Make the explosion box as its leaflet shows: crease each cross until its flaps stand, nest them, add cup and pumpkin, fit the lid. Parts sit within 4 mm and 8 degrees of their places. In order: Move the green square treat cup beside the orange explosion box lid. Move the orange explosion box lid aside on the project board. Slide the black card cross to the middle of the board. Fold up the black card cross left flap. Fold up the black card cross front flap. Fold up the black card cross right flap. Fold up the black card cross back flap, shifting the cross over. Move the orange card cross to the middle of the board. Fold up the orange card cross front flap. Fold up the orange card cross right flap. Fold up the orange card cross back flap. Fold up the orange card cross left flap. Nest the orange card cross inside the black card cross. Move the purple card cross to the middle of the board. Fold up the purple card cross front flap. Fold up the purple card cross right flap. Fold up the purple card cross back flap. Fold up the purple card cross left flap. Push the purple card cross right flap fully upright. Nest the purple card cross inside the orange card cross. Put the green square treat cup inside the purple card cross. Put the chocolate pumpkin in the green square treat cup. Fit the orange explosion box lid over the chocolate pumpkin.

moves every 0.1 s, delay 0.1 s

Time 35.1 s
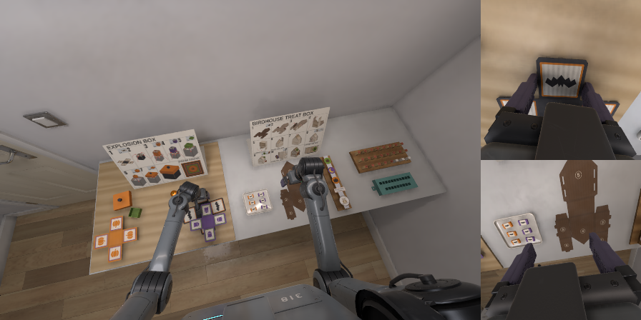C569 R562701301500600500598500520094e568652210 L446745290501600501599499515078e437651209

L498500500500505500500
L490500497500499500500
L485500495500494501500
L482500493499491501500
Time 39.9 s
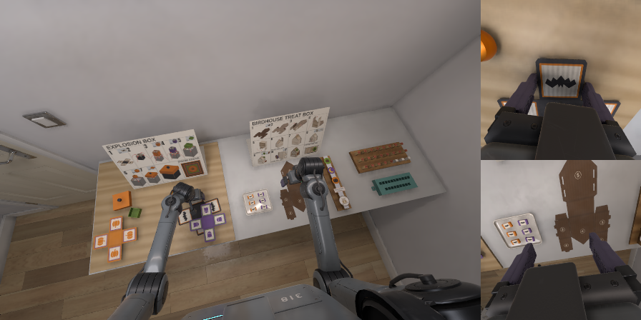C569 R563698298500600500598500520094e568649207 L439743285501600501598499517079e435648205

L493500498500502501500
L490500496500499501500
L486500494500496501500
L484500493499495501500
L490500497499500501500
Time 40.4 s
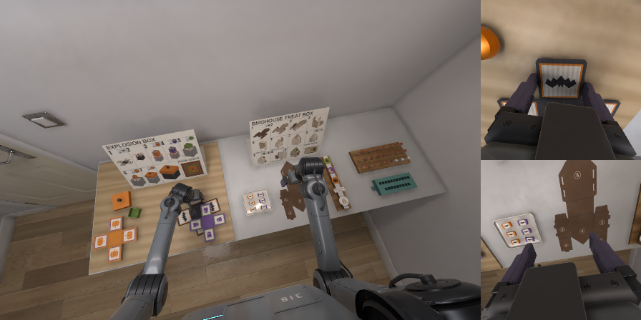C569 R563698298500600500598500520094e568649207 L437743284502600501597498523079e435648203

L497500502499507502500
L502500504500512502500
L504499505500514501500
L504500505500513501500
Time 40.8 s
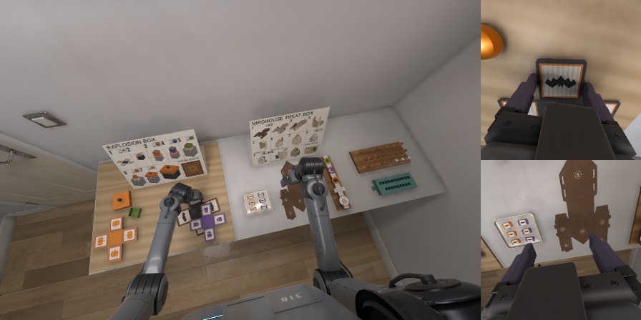C569 R563698298500600500598500520094e568649207 L438743285501600501598499519079e435648205

L503500504500512501500
L496500500500506500500
L488500496500499500500
L483500493500494501500
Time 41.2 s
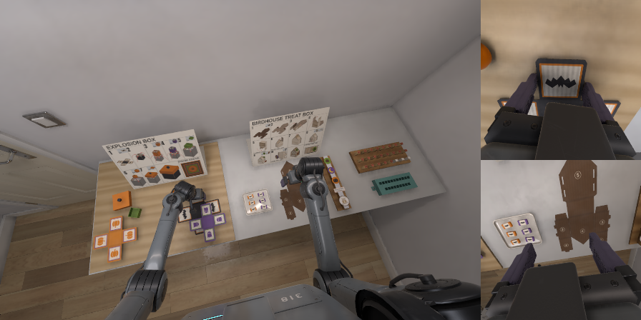C569 R563698298500600500598500520094e568649207 L440743286502600501599498510079e434647206

L481500492499493502500
L483500492499493502500
L484500492500494502500
L490500496500500501500
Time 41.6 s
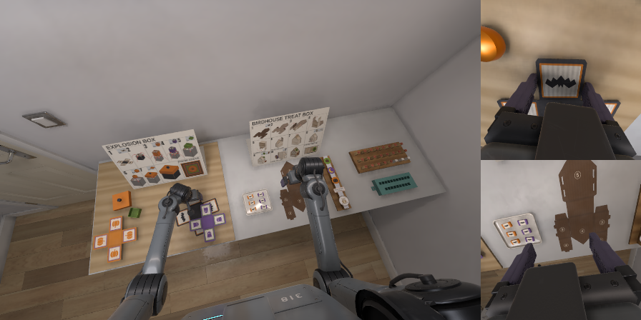C569 R563698298500600500598500520094e568649207 L436743284502600501597498523079e434648203

L497500502499508501500
L502499505499512502500
L503499506500513502500
L504500506500513501500
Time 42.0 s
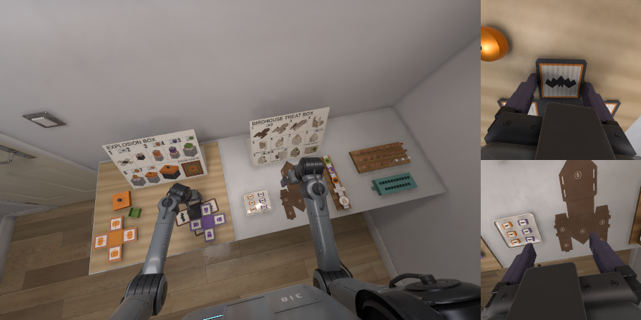C569 R563698298500600500598500520094e568649207 L436743285501600500598499519079e434648204

L503500505500512500500
L496499501500505501500
L488499496500498501500
L483500493500494501500
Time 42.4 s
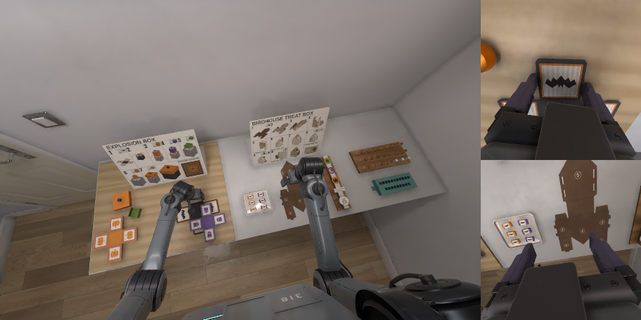C569 R563698298500600500598500520094e568649207 L439743286501600500600499509079e434647207

L482500492500493501500
L482500491500493501500
L484500492500494501500
L490500497499500502500
